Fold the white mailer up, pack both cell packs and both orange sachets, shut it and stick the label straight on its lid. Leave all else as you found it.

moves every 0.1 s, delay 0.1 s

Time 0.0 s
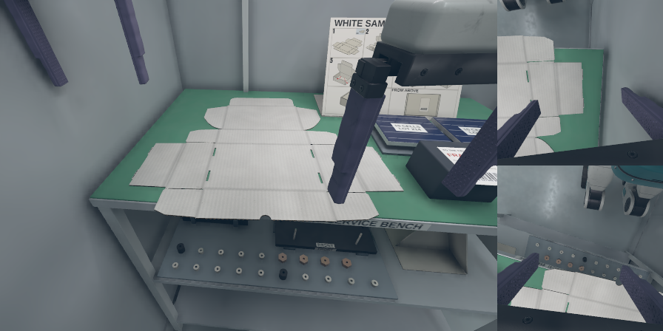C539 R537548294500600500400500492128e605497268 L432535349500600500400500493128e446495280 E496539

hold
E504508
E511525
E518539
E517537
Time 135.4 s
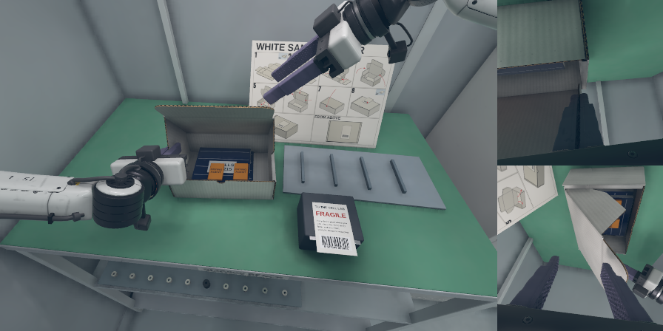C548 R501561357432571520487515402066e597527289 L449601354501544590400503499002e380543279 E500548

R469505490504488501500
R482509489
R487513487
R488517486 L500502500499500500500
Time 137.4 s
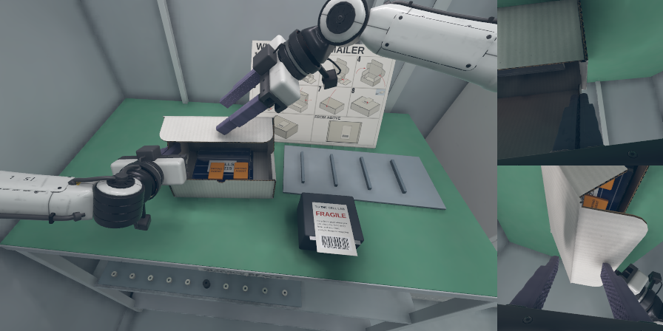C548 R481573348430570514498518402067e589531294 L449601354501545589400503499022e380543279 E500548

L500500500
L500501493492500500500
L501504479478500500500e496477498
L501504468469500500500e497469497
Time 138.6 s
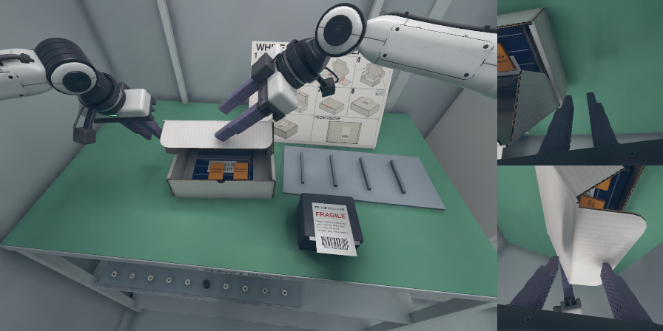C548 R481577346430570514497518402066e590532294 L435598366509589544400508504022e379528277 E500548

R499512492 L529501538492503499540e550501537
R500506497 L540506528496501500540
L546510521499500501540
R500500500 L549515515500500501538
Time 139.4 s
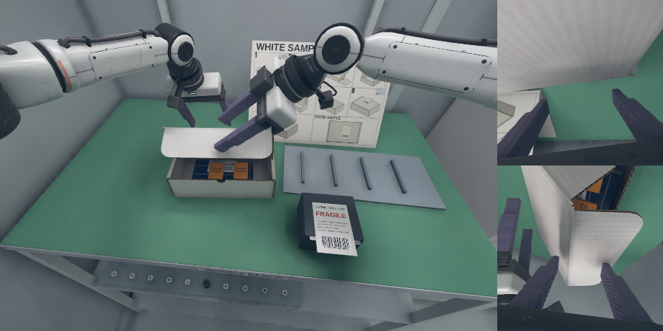C548 R480581342430570514497518402067e591534293 L471608385511593534401510506100e422534301 E500548

R500516494 L502518500
R499514496 L499509496
R500510498 L500503494
L500501497
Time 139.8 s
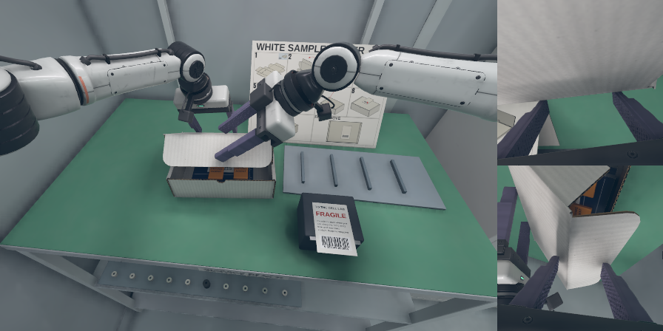C548 R480586340430570514497518402067e593536293 L472613384511593535401510506100e421537301 E500548

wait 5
L499501500
hold
hold
R500502501
R500507505
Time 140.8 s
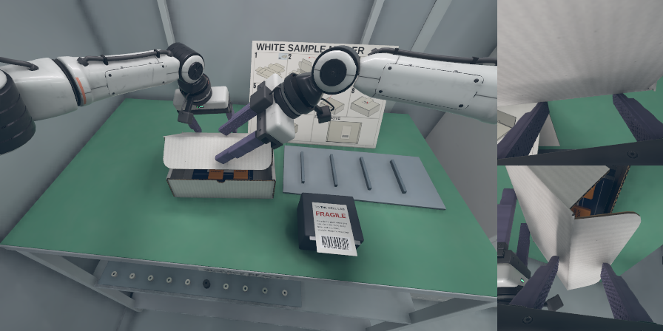C548 R480587340430570514497518402067e593537293 L472613384511593534401510506100e421537301 E500548

R500512509
R500514512
R500515514
R501516514e492506504
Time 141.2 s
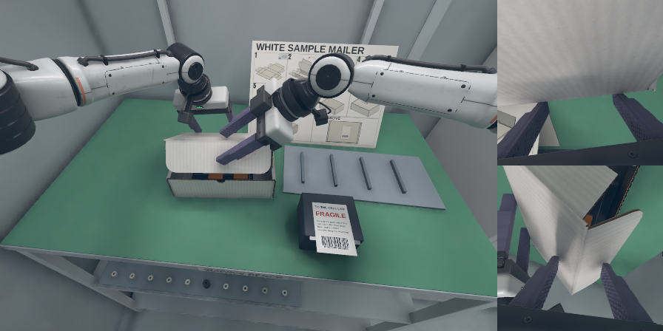C548 R480591343430570514498517402067e591539294 L471613384511593535401510506100e421537301 E500548

R501516512
R501513509
R501511504501501499497
R501510500500501499508
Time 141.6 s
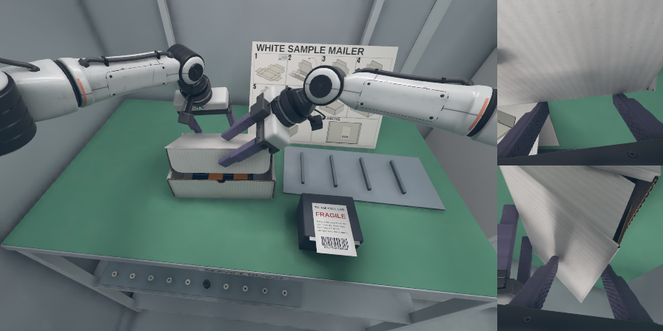C548 R480597347429569514498518402067e589543295 L471614384511593535401510506100e421537301 E500548

R500510497
R500512495
R501512492
R500512488
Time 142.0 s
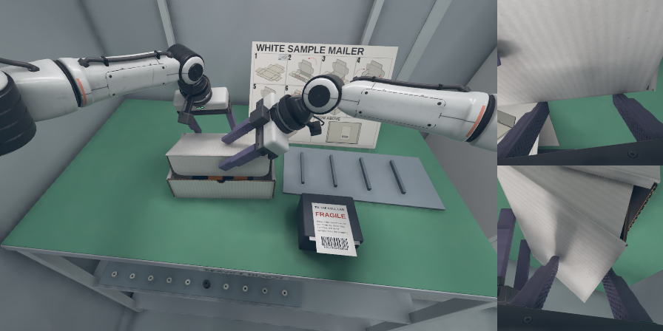C548 R480600346430569516497519402067e590544294 L471614384511593535401510506100e421537301 E500548

R500513486
R500517490
R500519496499499500500
R500519499
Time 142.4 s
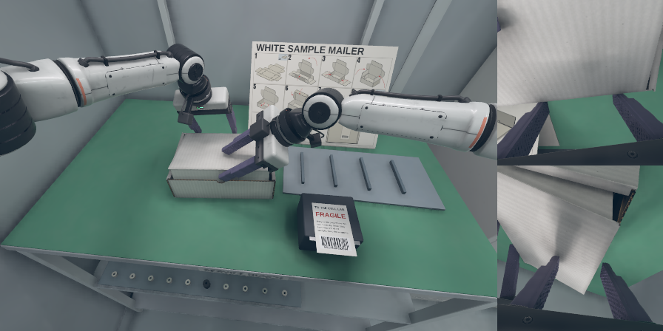C548 R480606342430570515497518402065e591547293 L471614384512593535401510506100e421537301 E500548

R500516499e497506501
R500510499
hold
hold
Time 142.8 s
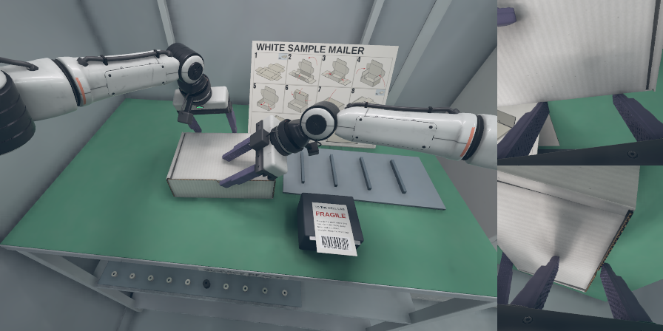C548 R480610342429569515498519402066e591548293 L471613384511593535401510506100e421537301 E500548

hold
R500492498 L500486502
R502480495497501500500 L500471503499501500460
R514470486489505504500 L500459501497500501460
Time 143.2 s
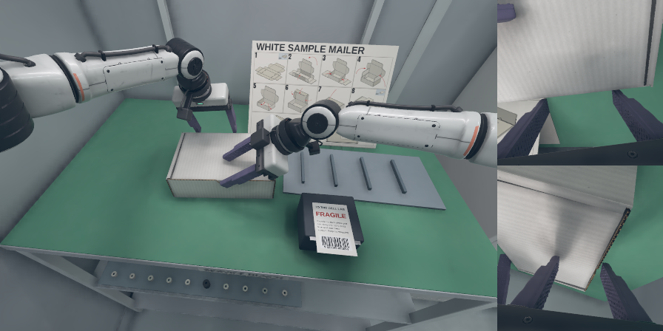C548 R481608341430570514497518402065e591547293 L472609384512593534401510506100e421536300 E500548

R528470476479510509500 L500457496494499503460
R536473471475512511500e540498472 L504458490492499504500e521475499
R535479471476510511500e537502470 L506462485492499504460e519477498
R520487481485506507500e522512479 L503476490495499502460
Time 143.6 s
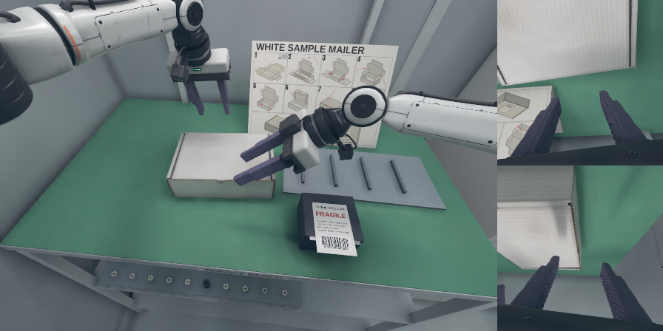C548 R493596331423563506482487402065e604545285 L472591382507596526400506505060e426527301 E500548

R506496493e506523490 L500493497498499501460
Re498527496 L499502501500500500460
Re497526496 L500502500500500500460
Re495526496 L500500499500500500472
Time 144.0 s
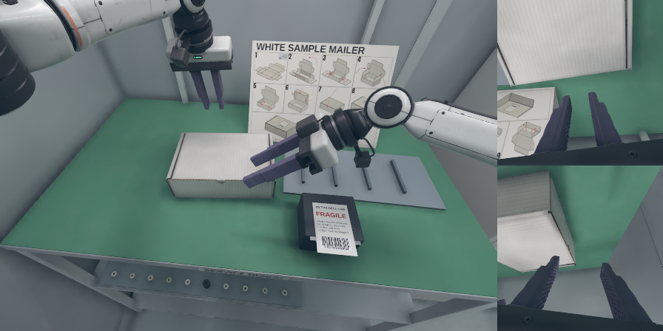C548 R496594327420561503480478405065e609553279 L473587380506597523400505504017e429524300 E500548

Re493527496 L500499500
Re492528495
Re490528495
Re488528495
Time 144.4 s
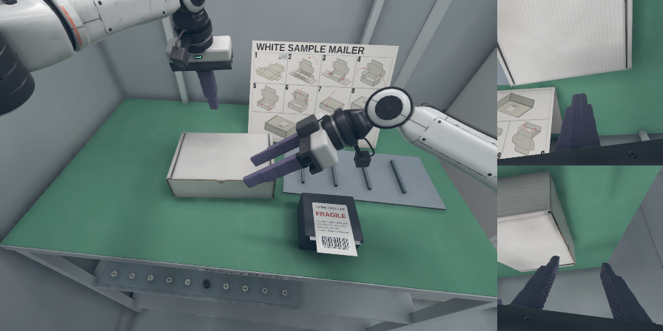C548 R496594327420560503480478405065e606565277 L473587380506597523400505504000e429524300 E500548

Re486528495
Re483528495
Re480528495
Re478527495
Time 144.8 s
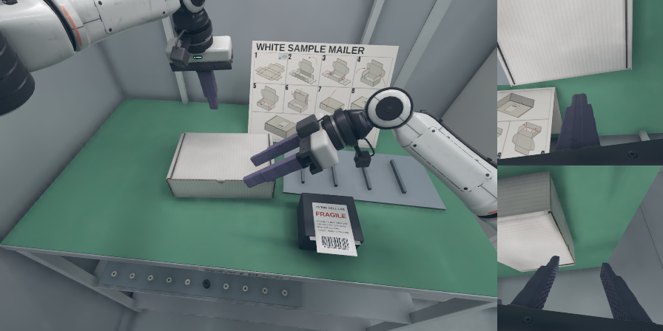C548 R496594327420560503480478405065e598580274 L473587380506597523400505504000e429524301 E500548

R501500499500500500465e478526494 L500499499
R513498488492504504500e495520483 L503488491497500501500
R529496474481509508500e519513468 L507472481494499503500
R539495466476511510500e532508457 L510463475493499504500
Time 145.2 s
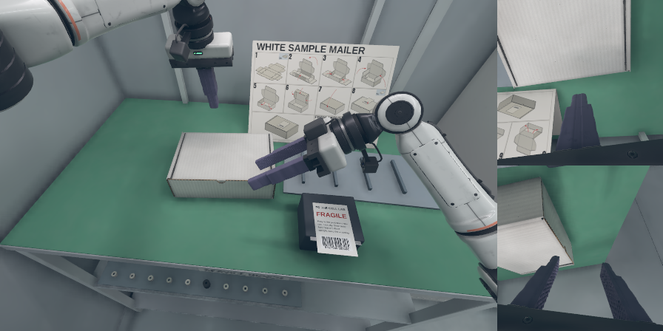C548 R501593323418557501477468408059e594588270 L474584377505598520400504504000e430523300 E500548

R541496464475511511500e533505452 L510464474492499504500
R539497464475511511500 L505477484494499502500
R539498464474511512500 L502492494
R539498465474511512500
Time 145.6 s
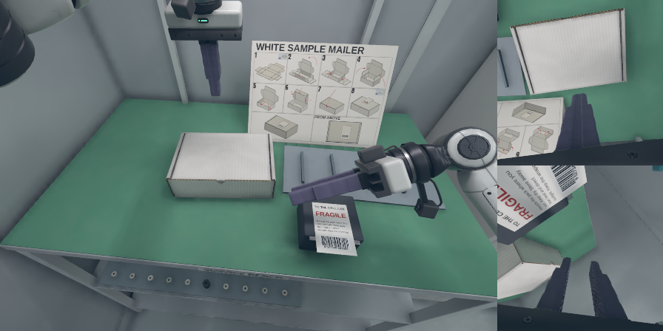C548 R518592308410543499470433432030e607590249 L477571369501599511400500502000e436516299 E500548

R539498465475511511500 L500500500
R540499465475511511500
R540502466475511512500
R536514474475511512500
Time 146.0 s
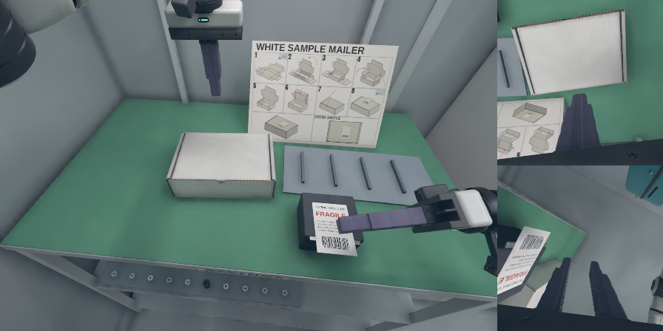C548 R539592291403525504475407473030e618584215 L477571369501599511400501502000e436515299 E500548

R532529484475510512500
R526541495482507508500
R519547503492503504500
R510533505497501501500
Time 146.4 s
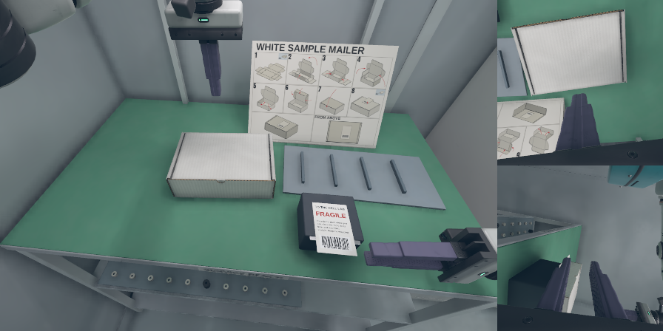C548 R550608287401514510486401500030e614587207 L477571369501599511400500502000e436515299 E500548

R503513502
hold
hold
hold
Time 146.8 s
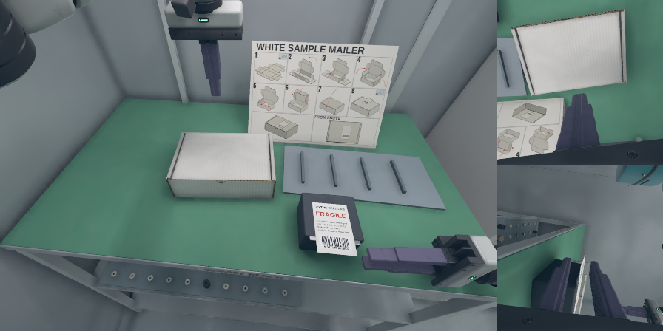C548 R551611288402514510486401501030e613587207 L477571369501599511400500502000e436515299 E500548

hold
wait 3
R482499505
R466498508
R470496507 L500500500
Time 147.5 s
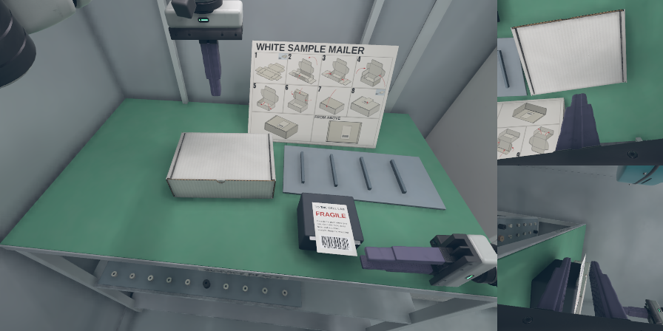C548 R548611289402515510486401502030e613588208 L477571369501599511400500502000e436515299 E500548

R483496503
R493497501
hold
R499500500
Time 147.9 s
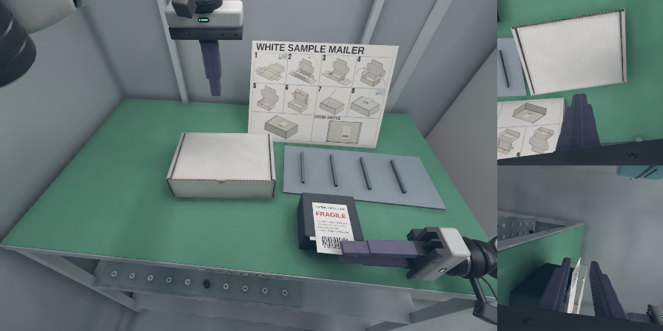C548 R539610290402515510485401501030e611590209 L477571369501599511400500502000e436515299 E500548

R499500500500500500470
hold
hold
hold
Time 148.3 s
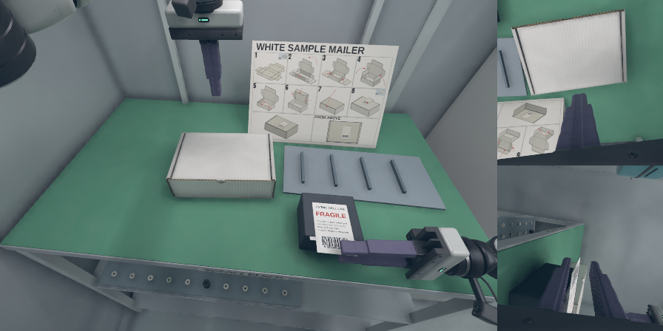C548 R539610290402515510485401501030e611590209 L477571369501599511400500502000e436515299 E500548

hold
hold
R500500500
R500494500
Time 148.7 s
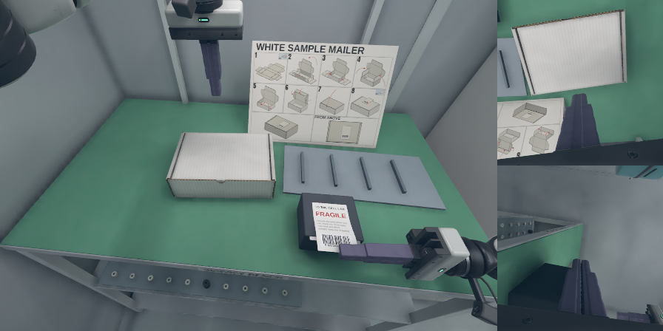C548 R539609290401514510486401501001e611591209 L477571369501599511400500502000e436515299 E500548

R500486500
R500478499500500499500
R500472500
R500469500
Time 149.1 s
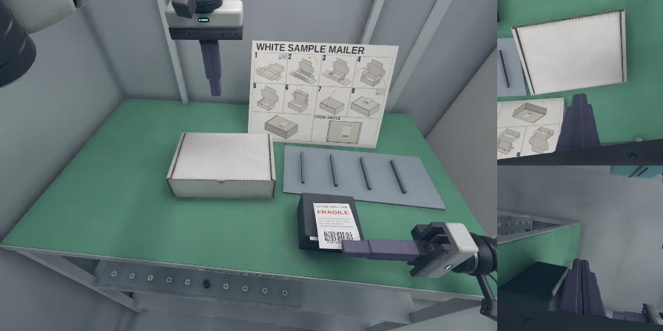C548 R539604290402514510486401501000e612589209 L477571369501599511400500502000e436515299 E500548

R500471500
R500483499
R500495500
hold
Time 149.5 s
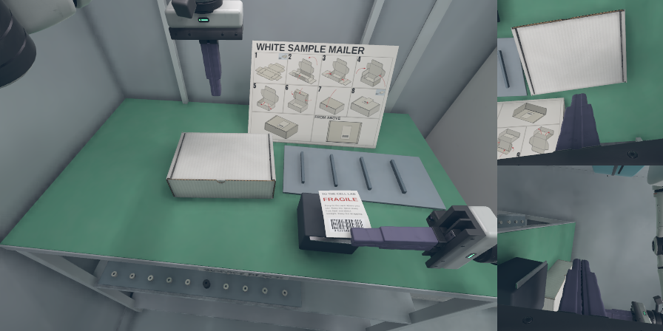C548 R539593290402515510485401501000e615585209 L477571369501599511400500502000e436515299 E500548

hold
R484500516500499500500
R469500531
R464500538500498500500
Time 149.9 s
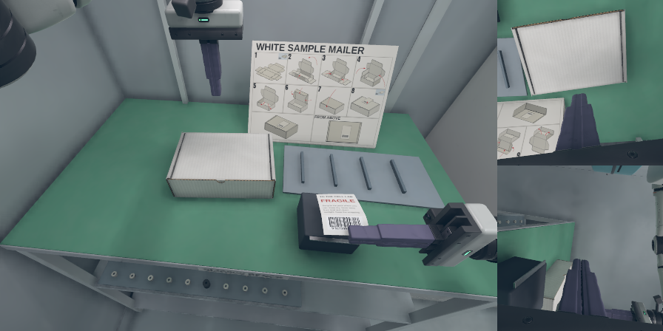C548 R536593293401514509486401501000e615587213 L477571369501599511400500502000e436516299 E500548

R464500538
R463499537500499500500
R463500537500499500500
R463500538
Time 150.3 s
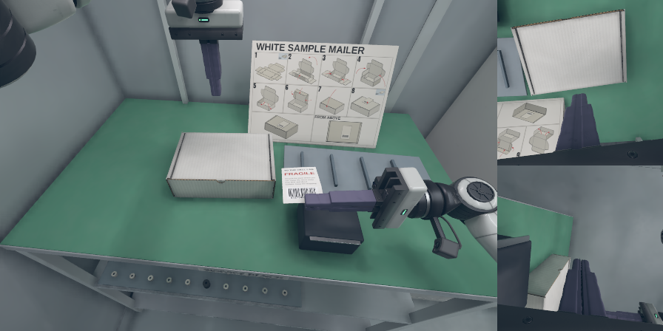C548 R518592311401514505486401501000e606595240 L477571369501599511400500502000e436515299 E500548

R463500537500499499500
R464500537
R464500538501499500500
R463501537501499500500
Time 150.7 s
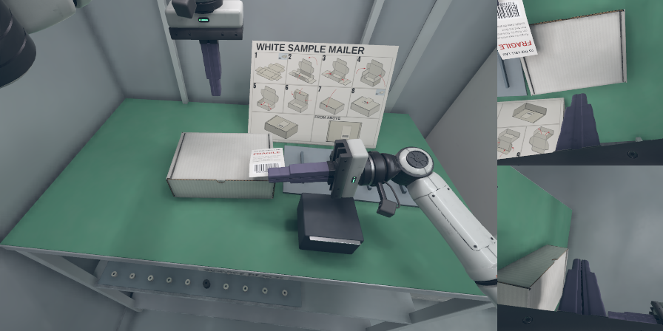C548 R504592326401514503486401501000e597597254 L477571369501599511400500502000e436515299 E500548

R463503536500499499500
R466514533
R471522527500500500500
R482517515500500500500
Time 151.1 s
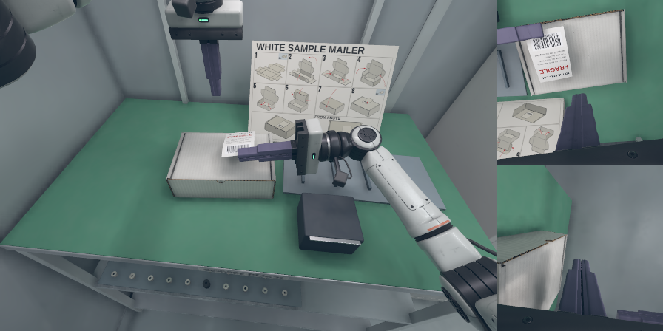C548 R488595341401514501486401500000e581595271 L477571369501599511400500502000e437515299 E500548

R494507505
R500502501
hold
R500502500 L501504500
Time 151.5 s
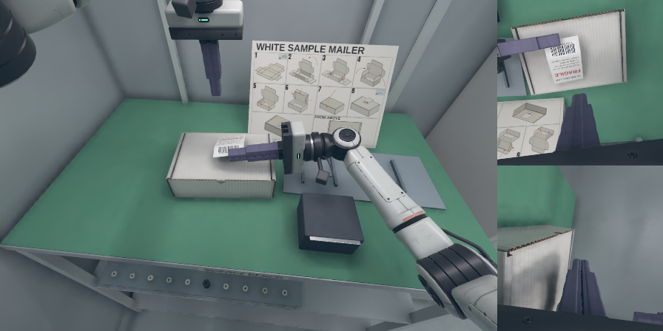C548 R484599345401514500486401500000e575594274 L477571369501599511400500502000e436515299 E500548

R500508501 L504522500
R500513501 L508541499
R500509500 L510551499
R500503500 L511551498e500520504
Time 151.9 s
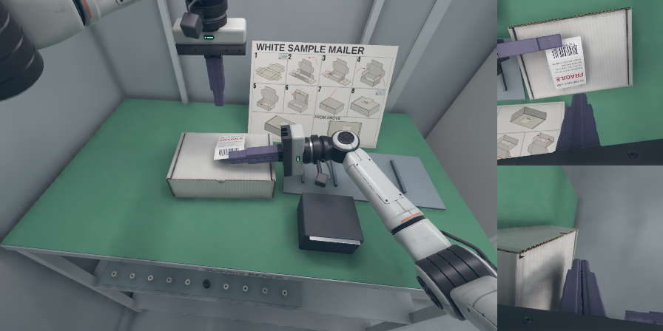C548 R484602345401514500486401500000e574595274 L479580368501599511400500502000e435520300 E500548

L511551498
L510548498
L505536499
L502521499
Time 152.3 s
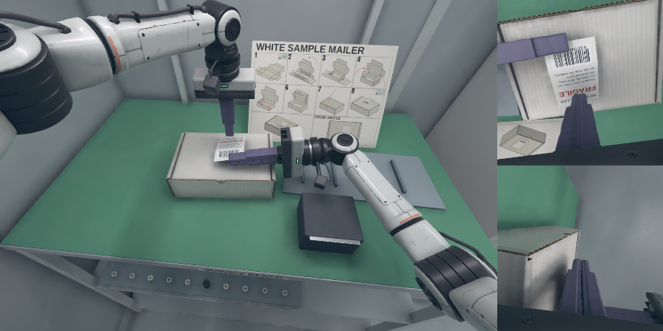C548 R484603345401514501486401500000e574595274 L483603368500599511400500502000e437530302 E500548

L500512499
R500499500500500500522 L500507499
R500497499 L499505500
R500496499
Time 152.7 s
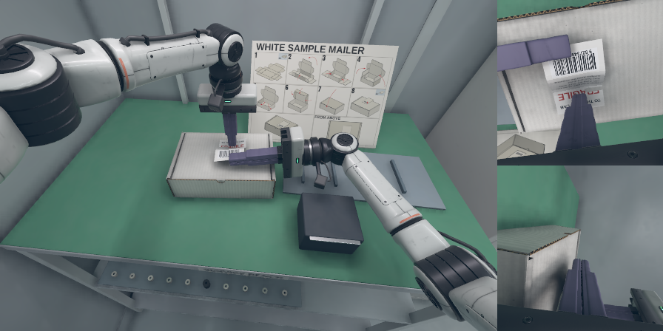C548 R484603345401514501486401500000e574595274 L484609367501599511400501502000e436533302 E500548

hold
R503499500
R514499499
R525497498
